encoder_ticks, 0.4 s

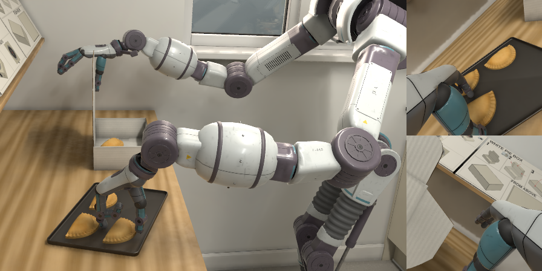R joints 56 14 -15 74 31 -49 -8, 973 -157 1052, 45 16 -88, 84 27 48, 119, tips 21 -14 152, 30 130 154, 6 130 154. L joints 36 50 -11 76 60 -66 -19, 713 584 888, -8 1 -100, -97 23 8, 46, tips 22 -13 153, 21 -103 154, 9 -55 93. Torso joints 545. Base. Camera 567 1622 1507, -4 -94 -34, -100 1 6
2684,2202,1872,2888,2398,1494,1962,119,21,-14,152,30,130,154,6,130,154,2461,2611,1928,2915,2730,1294,1836,46,22,-13,153,21,-103,154,9,-55,93,545,0,0,2048

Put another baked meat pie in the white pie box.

2685,2202,1872,2889,2397,1494,1962,119,21,-14,152,30,130,154,6,130,155,2463,2611,1926,2913,2729,1291,1835,28,22,-26,153,22,-90,154,9,-54,92,545,0,0,2048
